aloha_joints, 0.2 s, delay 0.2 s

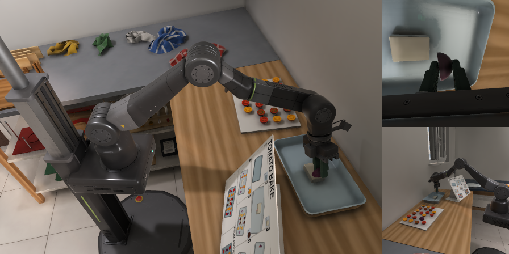R joints -3 66 44 -19 64 -16, 797 -92 94, 14 -29 -95, 42 -85 32, 22. Torso joints 531. Base. Camera 540 -705 938, -17 69 -71, 99 11 -13
[-0.047, 1.146, 0.762, -0.329, 1.123, -0.282, 0.20, 0.531, 0.000, 0.000, 0.000]

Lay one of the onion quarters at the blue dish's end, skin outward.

[0.022, 1.320, 0.505, -0.354, 1.236, -0.185, 0.18, 0.531, 0.000, 0.000, 0.000]
